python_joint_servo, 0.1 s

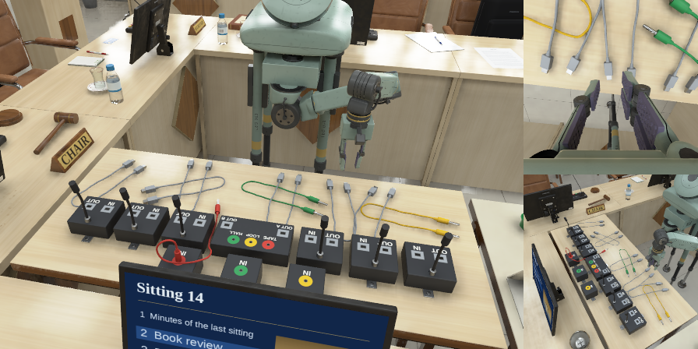R joints -88 111 64 100 61 112 -30, 578 235 110, -4 -1 -100, 13 -99 0, 32. Torso joints 432. Base. Camera 1645 162 827, -79 -14 -60, -19 98 1
arm.servo_j([-1.543, 1.943, 1.109, 1.742, 1.073, 1.956, -0.515])
arm.gripper.move(0.032)
torso.move(0.432)
base.move(0.000, 0.000, 0.000)

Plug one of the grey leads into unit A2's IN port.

arm.servo_j([-1.543, 1.948, 1.120, 1.734, 1.074, 1.968, -0.515])
